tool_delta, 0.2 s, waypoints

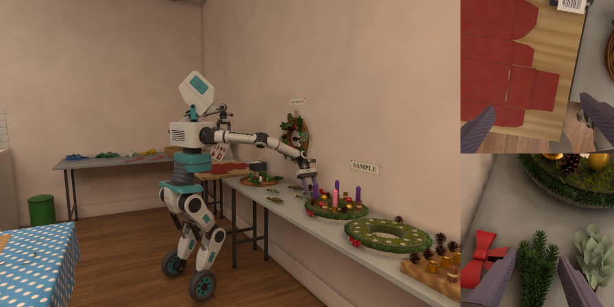R 507 514 1730, 21 87 -46, -91 0 -41, 63. L -59 218 2462, 0 100 0, 64 0 -77, 128. Base. Camera 535, 0 14 99, 100 2 0

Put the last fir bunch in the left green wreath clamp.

R526502450501499501496 L500501500 B500500500
